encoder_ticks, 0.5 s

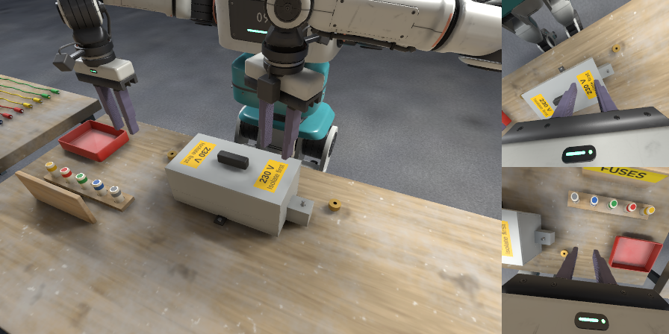R joints 109 54 -100 108 -78 91 -129, 435 -250 130, 0 0 -100, 5 -100 0, 37. L joints 106 39 -88 110 -72 96 56, 398 139 171, -2 -3 -100, 28 96 -4, 43. Torso joints 340. Base. Camera 807 294 521, -65 -34 -68, -45 89 -2
3288,2658,908,3276,1161,3089,578,37,3254,2497,1052,3296,1228,3142,2680,43,340,0,0,2048

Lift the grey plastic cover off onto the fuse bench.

3288,2659,908,3276,1161,3089,578,37,3212,2337,1097,3191,1178,3174,2138,43,340,0,0,2048
